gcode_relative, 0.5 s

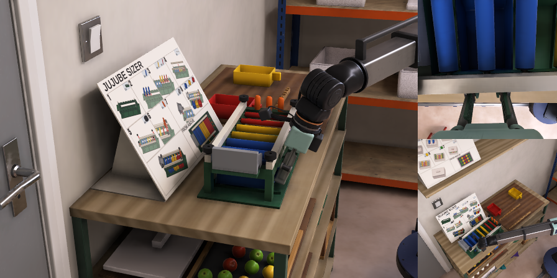R 858 -312 886, 9 -33 -94, -96 -28 0, 27. Base. Camera 1990 220 1526, -77 -50 -41, -54 84 -1

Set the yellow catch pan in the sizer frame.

G91 G1 X-6.2 Y20.6 Z26.7
